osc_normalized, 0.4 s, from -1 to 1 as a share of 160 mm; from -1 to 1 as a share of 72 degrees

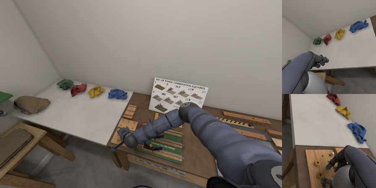R 462 29 38, 6 3 -100, 94 35 7, 11, tips 15 29 124, 15 65 126, 6 44 75, -10 40 66, -22 39 60. L 372 371 478, 0 0 -100, -100 0 0, 96, tips 15 12 123, 21 -106 124, 4 -106 125, -13 -107 122, -28 -104 102. Base. Camera 131 -19 746, 71 -18 -68, -24 -97 0

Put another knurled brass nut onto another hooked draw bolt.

[-0.011, 0.022, -0.125, 0.000, 0.000, 0.000, 0.79, 0.000, 0.000, 0.000, 0.000, 0.000, 0.000, 0.000, 0.000, 0.000, 0.000, 0.000, 0.000, 0.000, 0.000, 0.000, 0.000, 0.000, 0.000, 0.000, 0.000, 0.000, -1.00, 0.000, 0.000, 0.000, 0.000, 0.000, 0.000, 0.000, 0.000, 0.000, 0.000, 0.000, 0.000, 0.000, 0.000, 0.000, 0.000, 0.000, 0.000]
